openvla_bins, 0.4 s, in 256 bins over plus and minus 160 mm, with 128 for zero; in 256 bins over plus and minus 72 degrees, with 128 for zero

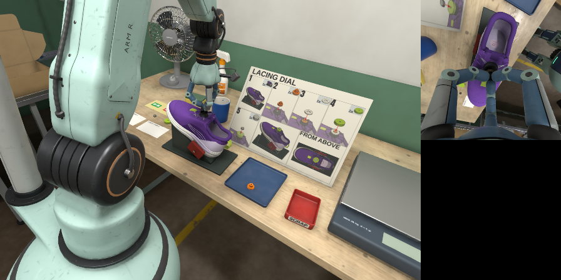R -20 -107 782, -5 81 59, -69 40 -60, 6, tips 0 -12 132, 9 5 132, -10 6 132. Base. Camera 572, 6 -80 -59

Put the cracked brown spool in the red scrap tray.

129 123 125 128 128 128 0 128 128 128 128 128 128 128 128 128 128 128 128
